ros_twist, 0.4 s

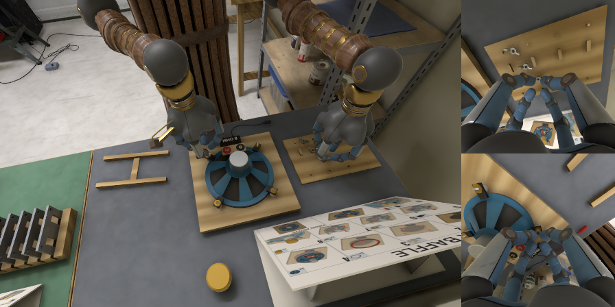R 468 -116 92, 2 12 -99, -95 30 2, 17, tips 0 -18 179, 18 0 179, 0 18 178, -18 0 179. L 617 219 61, -1 0 -100, -32 95 0, 21, tips 0 20 179, 21 0 179, 0 -20 179, -21 0 179. Base. Camera 860 -173 621, -53 18 -83, 39 92 -4

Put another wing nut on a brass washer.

right_twist: {linear: {x: 0.000, y: 0.000, z: 0.000}, angular: {x: 0.00, y: 0.00, z: 0.00}}
right_gripper: {position: 0.017}
right_thumb: {thumb_x: 0.000, thumb_y: 0.000, thumb_z: 0.000}
right_index: {index_x: 0.000, index_y: 0.000, index_z: 0.000}
right_middle: {middle_x: 0.000, middle_y: 0.000, middle_z: 0.000}
right_ring: {ring_x: 0.000, ring_y: 0.000, ring_z: 0.000}
left_twist: {linear: {x: 0.000, y: 0.000, z: -0.076}, angular: {x: 0.00, y: 0.00, z: 0.06}}
left_gripper: {position: 0.021}
left_thumb: {thumb_x: 0.000, thumb_y: 0.000, thumb_z: 0.000}
left_index: {index_x: 0.000, index_y: 0.000, index_z: 0.000}
left_middle: {middle_x: 0.000, middle_y: 0.000, middle_z: 0.000}
left_ring: {ring_x: 0.000, ring_y: 0.000, ring_z: 0.000}
cmd_vel: {linear: {x: 0.000, y: 0.000}, angular: {z: 0.000}}
